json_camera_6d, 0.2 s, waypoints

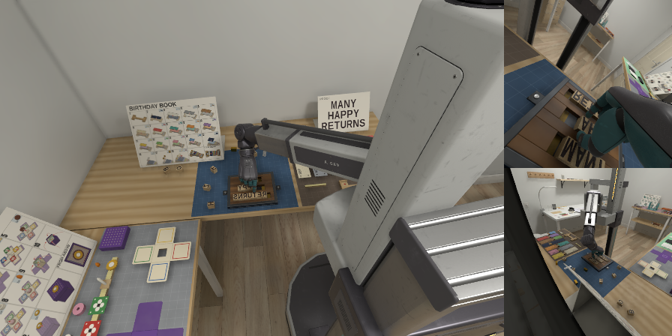R 7 73 1058, 8 69 72, 4 72 -70, 9, tips 15 29 122, 15 74 123, 7 32 71, -8 28 66, -16 31 57. Base. Camera 848, -8 -69 -72
{"arm": {"position": [0.007, 0.073, 1.058], "rotation": [0.996, -0.080, -0.030, 0.037, 0.716, -0.697], "gripper": 0.009, "thumb": [0.015, 0.029, 0.122], "index": [0.015, 0.074, 0.123], "middle": [0.007, 0.032, 0.071], "ring": [-0.008, 0.028, 0.066], "little": [-0.016, 0.031, 0.057]}, "base": [0.000, 0.000, 0.000]}

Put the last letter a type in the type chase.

{"arm": {"position": [0.007, 0.073, 1.058], "rotation": [0.996, -0.080, -0.030, 0.037, 0.715, -0.698], "gripper": 0.016, "thumb": [0.015, 0.024, 0.122], "index": [0.015, 0.074, 0.123], "middle": [0.007, 0.034, 0.080], "ring": [-0.008, 0.029, 0.071], "little": [-0.018, 0.031, 0.064]}, "base": [0.000, 0.000, 0.000]}
